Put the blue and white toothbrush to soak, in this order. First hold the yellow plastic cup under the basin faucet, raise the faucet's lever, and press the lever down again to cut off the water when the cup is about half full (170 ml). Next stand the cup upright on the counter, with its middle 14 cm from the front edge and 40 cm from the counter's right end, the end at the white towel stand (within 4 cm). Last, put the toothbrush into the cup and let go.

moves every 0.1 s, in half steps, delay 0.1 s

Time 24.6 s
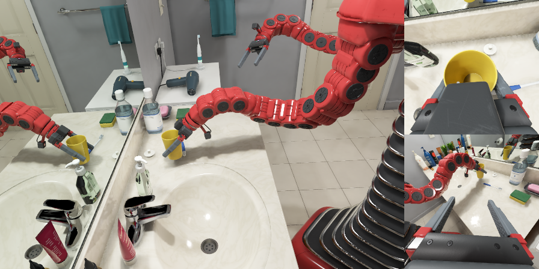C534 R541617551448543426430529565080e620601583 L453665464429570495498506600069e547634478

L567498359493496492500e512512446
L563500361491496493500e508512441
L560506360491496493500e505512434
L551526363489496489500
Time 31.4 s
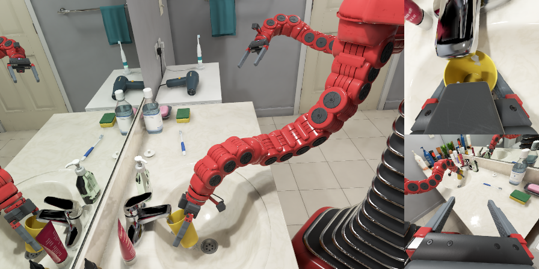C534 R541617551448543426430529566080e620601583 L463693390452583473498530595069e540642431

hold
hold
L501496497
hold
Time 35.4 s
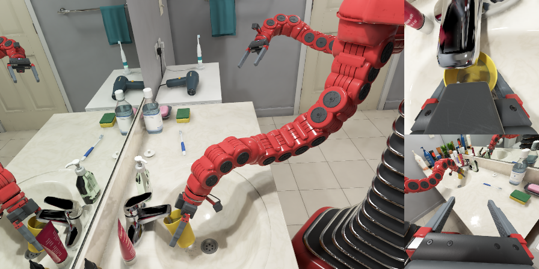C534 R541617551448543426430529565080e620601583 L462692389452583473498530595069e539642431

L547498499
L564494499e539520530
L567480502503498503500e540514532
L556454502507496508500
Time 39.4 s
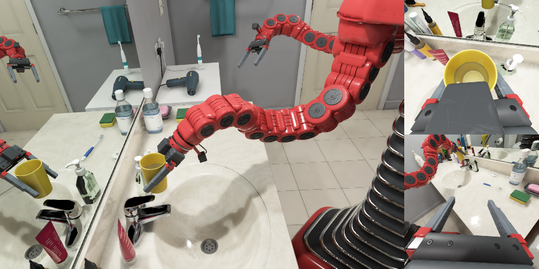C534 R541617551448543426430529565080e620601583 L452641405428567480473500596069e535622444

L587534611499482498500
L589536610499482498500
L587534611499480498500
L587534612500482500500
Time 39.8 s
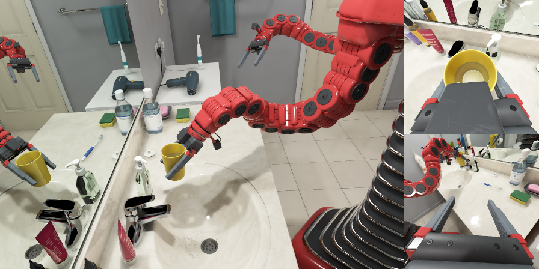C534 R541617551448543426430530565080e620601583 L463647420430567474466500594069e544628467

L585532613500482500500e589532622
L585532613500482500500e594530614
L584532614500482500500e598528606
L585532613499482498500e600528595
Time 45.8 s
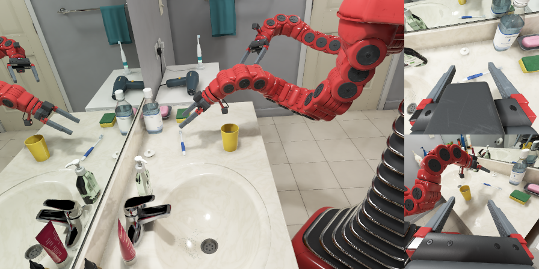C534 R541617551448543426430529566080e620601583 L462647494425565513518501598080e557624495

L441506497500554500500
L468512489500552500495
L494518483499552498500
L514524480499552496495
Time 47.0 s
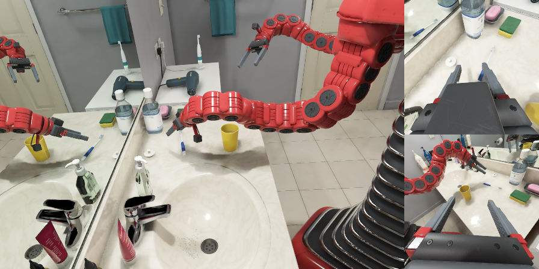C534 R541617551448543426430529565080e620601583 L461657486458569559583502556050e534626453

L532526471496550495500e462468393
L532528471497550497495e462460388
L529528470499546496500e464452387
L531538473499540496500e467460406
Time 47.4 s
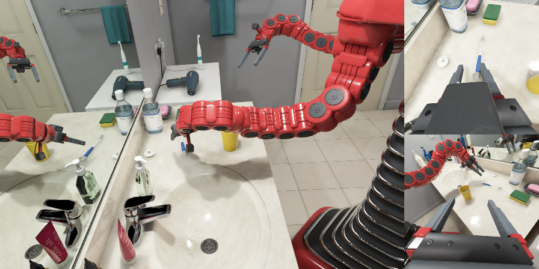C534 R541617551448543426430529566080e620601583 L465662481479571567596502528040e529620437

L524540478499528496500e475470433
L514536486
L507526491
hold
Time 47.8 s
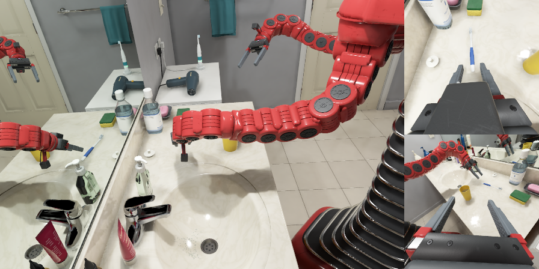C534 R541617551448543426430529565080e620601583 L468667479488572568599500517040e525617428

hold
hold
hold
hold
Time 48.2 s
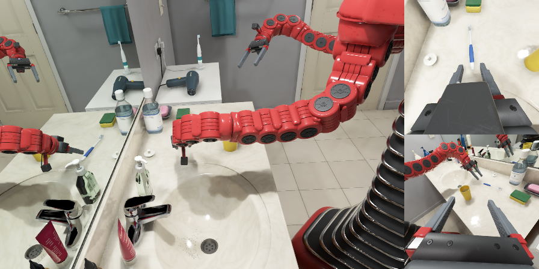C534 R541617551448543426430529565080e620601583 L468669478489572568599500516040e525618428

hold
L503496503
hold
hold
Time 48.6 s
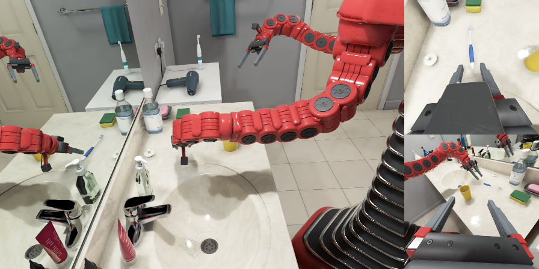C534 R541617551448543426430529565080e620601583 L468669479489572568599500516040e525618428

L505496502
hold
hold
hold
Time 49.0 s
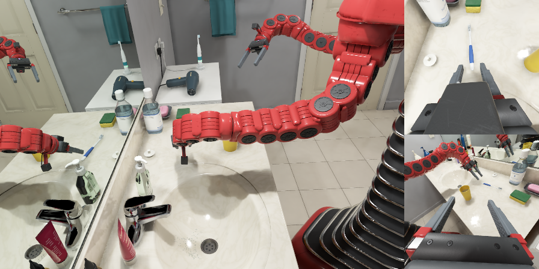C534 R541617551448543426430529565080e620601583 L468669479489572568599500516040e526618429

L500504506
L499512513500502500500
L497524525
L496534534
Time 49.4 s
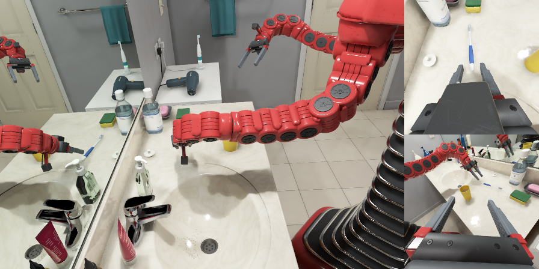C534 R541617551448543426430529565080e620601583 L468670480489572568599500516040e525618429

L495538538
L496538536
L498532533
L498528529
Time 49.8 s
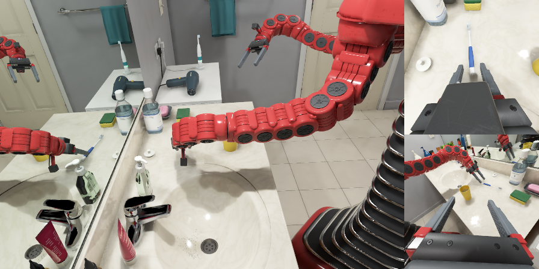C534 R541617551448543426430529565080e620601583 L467676486490572569599499515040e523620432

L498522524
L500516517
hold
hold
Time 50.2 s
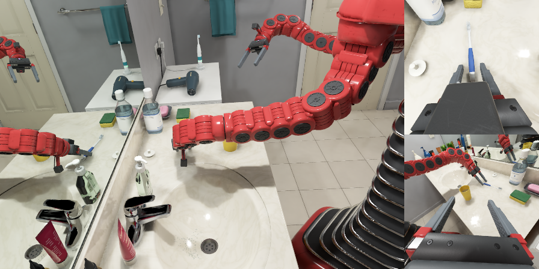C534 R541617551448543426430529565080e620601583 L466680490490572568599500515040e522621434

hold
L503496501500500500495
hold
hold
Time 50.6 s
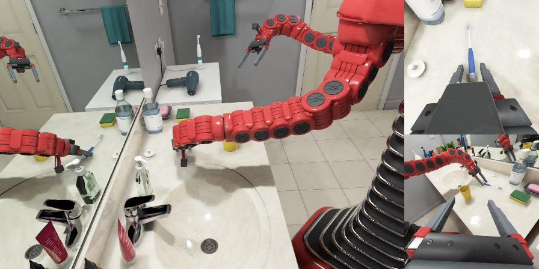C534 R541617551448543426430529565080e620601583 L466680490490572568599500515040e522621434

hold
L504496500500500500495
hold
L504498499500500500495
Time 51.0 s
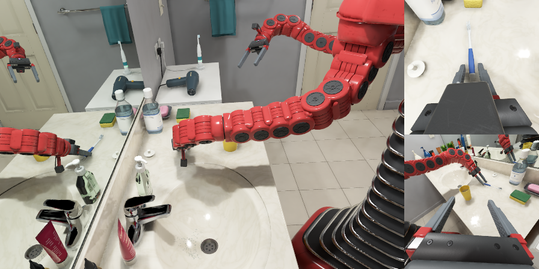C534 R541617551448543426430529565080e620601583 L466680490490572568599499515030e522621434

L502498499
L502498499501500502495
L503496501
L504496500500500500495
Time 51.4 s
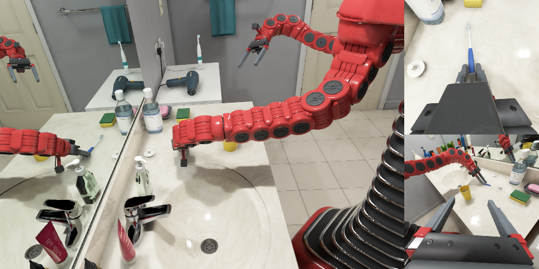C534 R541617551448543426430529565080e620601583 L466680490490572569599500515020e522621434

L504496500500500500500
L502496499500500500495
L502496499
L502496499500500500496
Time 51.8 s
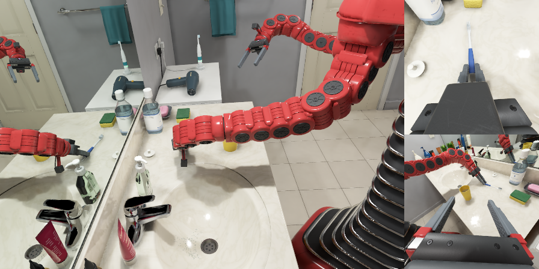C534 R541617551448543426430529565080e620601583 L466680490489572569599500515014e522621434

L504496500500500500505
hold
hold
hold
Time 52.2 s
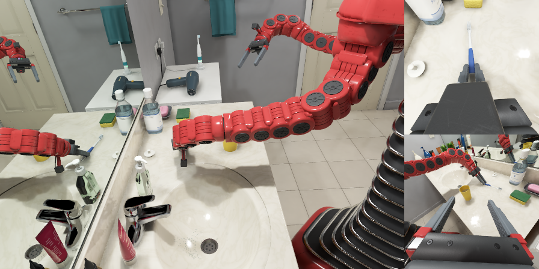C534 R541617551448543426430529565080e620601583 L466680490490572569599500515014e522621434

hold
hold
hold
hold
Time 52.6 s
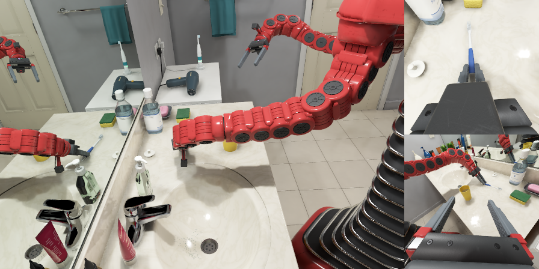C534 R541617551448543426430529565080e620601583 L466680490490572569599500515014e522621434

hold
hold
L504484499
L504466499e500478496
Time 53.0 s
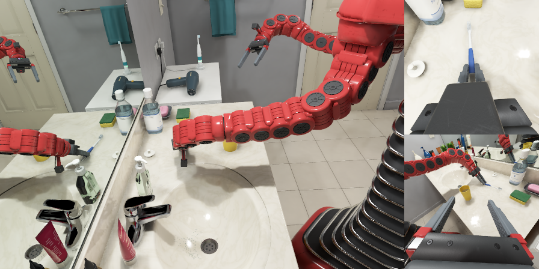C534 R541617551448543426430529565080e620601583 L466680490490572569599500515014e522621434

L504436499
L504410499498500501500
L503398503497502503500
L501400508494506507500e498440505
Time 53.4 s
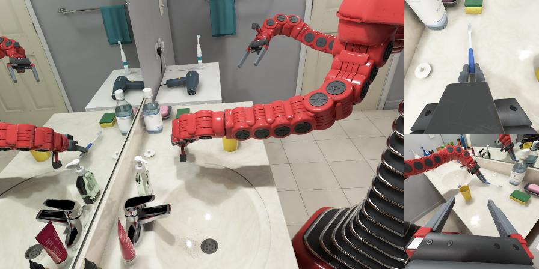C534 R541617551448543426430529565080e620601583 L466671489489573568599500516014e523615434

L497416516487510516500
L495432526481516522500e503450535
L492448529475520529500e505466554
L490454531472520534500e508478566
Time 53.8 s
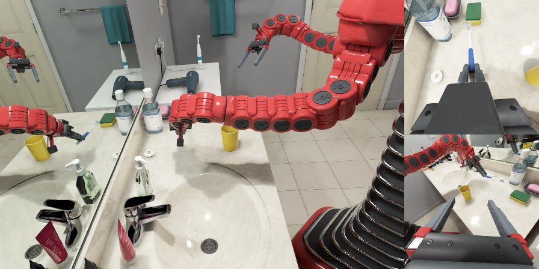C534 R541617551448543426430529565080e620601583 L465658492487576563599509510014e523606438

L489458534470522535500e510482573
L487458533468520535500e512480577
L487458535468520535500e515482580
L489460534468520535500e521490588
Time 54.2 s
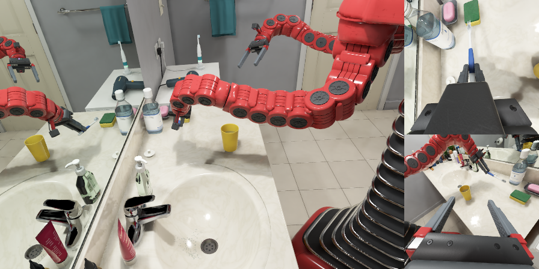C534 R541617551448543426430529565080e620601583 L463651498478583551595530493014e525603449

L492458535469520537500e528502607
L493460533469518537500e536512623
L496462534469516537500e545514631
L500464534467514538500e548512634
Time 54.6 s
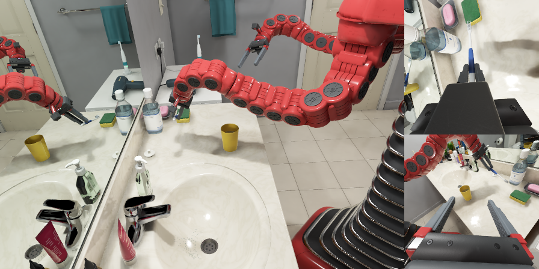C534 R541617551448543426430529565080e620601583 L461646503467585542587544479014e530604466

L500464534467512538500e551512628
L502464533465512539500e549514625
L504460533465512539500e551518618
L511460530465510539500e558520613
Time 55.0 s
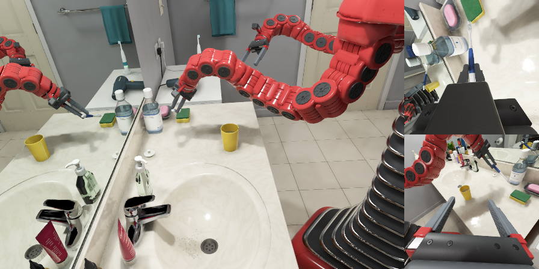C534 R541617551448543426430529565080e620601583 L461640508453583530575556465014e538606485

L520456529465508539500e569522609
L527454526465506539500
L534450521465502539500
L541444519464502539500
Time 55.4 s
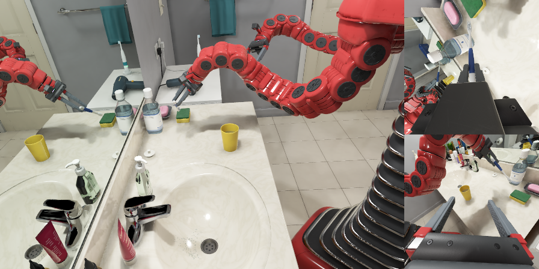C534 R541617551448543426430529565080e620601583 L463634512438576518561562451014e549609501

L557438510463498538500
Re499498503 L573428500460494536500e617508584
L590424489461490534500
L602424476462486529500
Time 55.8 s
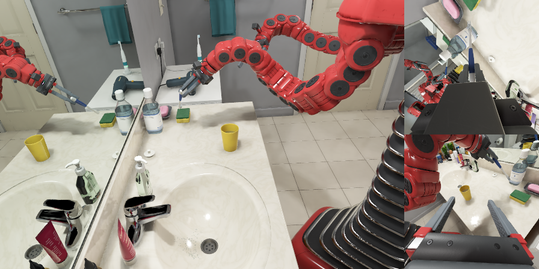C534 R541617551448543426430529565080e620601583 L474624514422563502548562438014e566610515

L614432463461484521500
L621442452463480514500
L628454443464478507500e593512537
Re497500503 L629462434468478501500e584514530
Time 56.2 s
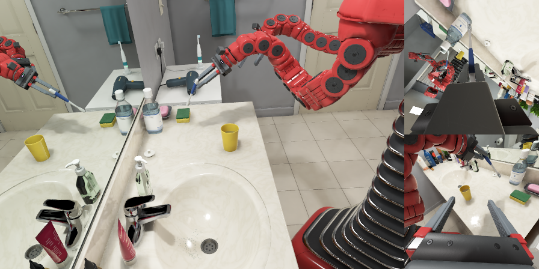C534 R541617551448543426430529565080e620601583 L490616508418555486548554431014e584612523

Re497500503 L633474428470478494500e586504525
Re497500503 L633486422470478490500e586498519
Re497500503 L632496420473478485500e591488515
Re501500502 L625500423474478482500e589484509
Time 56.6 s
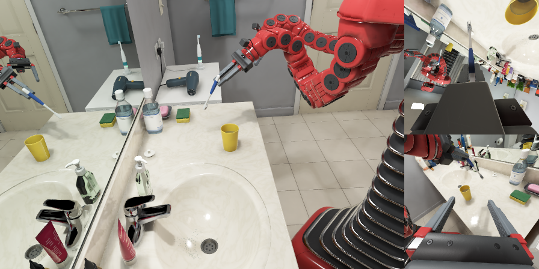C534 R541617551448543426430530565080e620601583 L513612496422554467558540429014e598612526

L604500435477482483500e576482503
Re499500503 L577500449482486487500e552490502
L546498470e526496501
Le508500499
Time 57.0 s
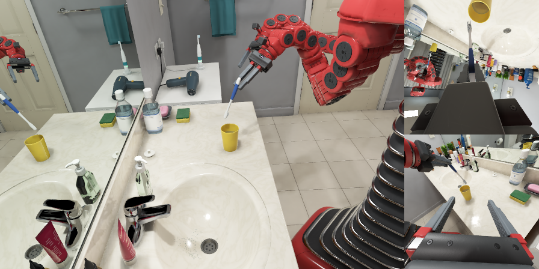C534 R541617551448543426430529565080e620601583 L526613488429555456566529430014e609609526

L508496493497498499500
hold
hold
hold
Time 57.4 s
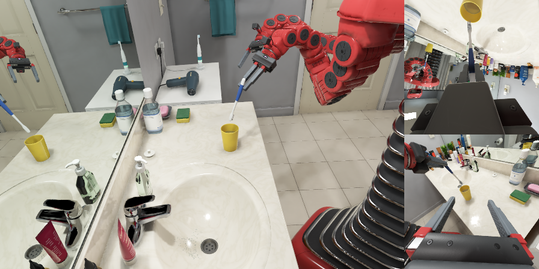C534 R541617551448543426430529565080e620601583 L528613487430555454567527431014e609609526

hold
hold
L499500496
hold
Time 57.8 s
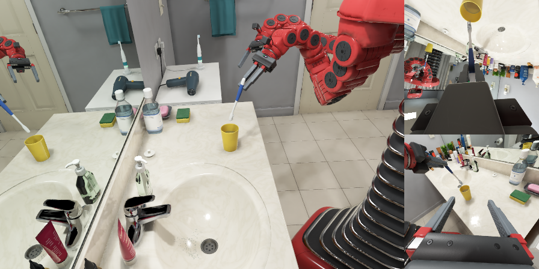C534 R541617551448543426430529565080e620601583 L528613487430555454567527431014e609609526

L499500496
hold
hold
L501512497
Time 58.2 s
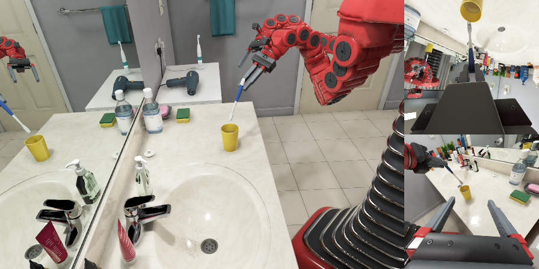C534 R541617551448543426430529565080e620601583 L527613486430555454567527431014e609610526

L499528498
L499556496
L499578496
L497594499
